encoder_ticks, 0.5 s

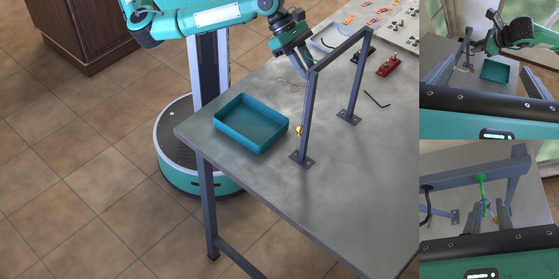R joints 87 -21 -67 67 -127 74 34, 587 366 289, 45 53 -72, 76 -64 0, 24. L joints 7 84 57 117 -65 89 9, 385 438 508, 72 -45 -52, -51 -86 4, 110. Torso joints 625. Camera 1563 253 1113, -65 -11 -75, -10 99 -6
3042,1815,1282,2808,608,2885,2433,24,2132,3003,2693,3384,1312,3064,2149,110,625

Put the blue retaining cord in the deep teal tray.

3040,1815,1282,2807,606,2880,2433,2,2131,3002,2693,3384,1311,3064,2149,110,624
